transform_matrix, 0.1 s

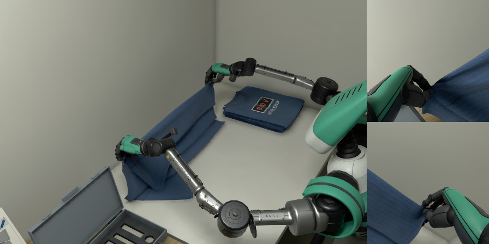R 814 -309 223, 47 0 -88, 88 0 47, 0, tips 19 50 120, 30 58 126, 5 54 124, -12 51 122, -28 53 109. L 815 309 226, 47 -1 -88, -88 -1 -47, 0, tips 16 -46 121, 16 -62 126, 4 -59 125, -12 -53 122, -28 -55 109. Base. Camera -79 1255 1255, 46 -68 -57, -84 -54 -4
right matrix: -0.001 0.881 0.474 0.814 1.000 0.000 0.003 -0.309 0.003 0.474 -0.880 0.223; gripper: 0.000; thumb: 0.019 0.050 0.120; index: 0.030 0.058 0.126; middle: 0.005 0.054 0.124; ring: -0.012 0.051 0.122; little: -0.028 0.053 0.109
left matrix: 0.006 -0.884 0.468 0.815 -1.000 -0.010 -0.005 0.309 0.009 -0.468 -0.884 0.226; gripper: 0.000; thumb: 0.016 -0.046 0.121; index: 0.016 -0.062 0.126; middle: 0.004 -0.059 0.125; ring: -0.012 -0.053 0.122; little: -0.028 -0.055 0.109
base: 0.000 0.000 0.000

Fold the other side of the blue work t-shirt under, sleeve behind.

right matrix: -0.002 0.862 0.508 0.830 1.000 0.001 0.001 -0.310 0.001 0.508 -0.862 0.238; thumb: 0.020 0.075 0.105; index: 0.019 0.036 0.116; middle: 0.005 0.047 0.121
left matrix: 0.006 -0.865 0.502 0.831 -1.000 -0.011 -0.007 0.310 0.012 -0.502 -0.865 0.241; thumb: 0.020 -0.073 0.105; index: 0.019 -0.038 0.116; middle: 0.005 -0.049 0.121
